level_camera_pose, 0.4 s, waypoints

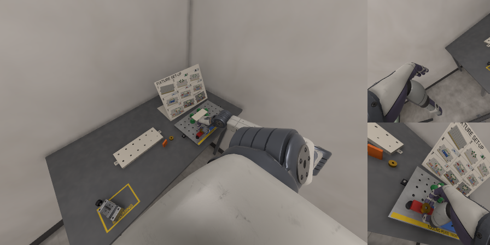R 125 655 482, 2 100 0, -60 1 80, 25, tips 15 27 124, 24 68 125, 6 66 125, -10 40 66, -21 39 60. L -561 236 -238, 0 100 0, 71 0 -71, 96, tips 15 12 123, 21 -106 124, 4 -106 125, -13 -107 122, -28 -104 102. Base. Head -45 50. Camera 720, 0 77 64, 100 0 0
R531664370502600500440501580025t500500500i500500500m500500500r500500500l500500500 L360559191500600500571500429096t500500500i500500500m500500500r500500500l500500500 B500500500 E500500

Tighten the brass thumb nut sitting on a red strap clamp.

R531664370500600500438500578008t502512497i499494499m500492498r500500497l500500498 L360559190 E501500
